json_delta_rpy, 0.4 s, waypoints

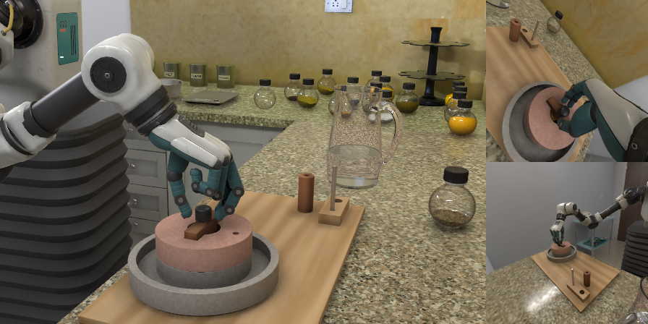R 534 -442 117, 0 0 -100, 96 27 0, 30, tips 14 24 124, 24 70 125, 6 69 125, -10 41 60, -22 40 54. Base. Camera 750 -1111 404, -22 93 -30, 97 24 1

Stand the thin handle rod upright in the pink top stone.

{"arm": {"position": {"x": 0.2, "y": -0.2, "z": 23.0}, "rotation": {"roll": 0.0, "pitch": -0.1, "yaw": 0.0}, "grip": 0.30, "thumb": {"thumb_x": 0.1, "thumb_y": 0.6, "thumb_z": 0.1}, "index": {"index_x": 0.0, "index_y": -0.8, "index_z": 1.0}, "middle": {"middle_x": -0.4, "middle_y": -0.1, "middle_z": -0.4}, "ring": {"ring_x": 0.1, "ring_y": 0.6, "ring_z": 4.5}, "little": {"little_x": 0.2, "little_y": 0.7, "little_z": 3.4}}, "base": {"forward": -0.2, "left": -0.1, "turn_left": 0.0}}
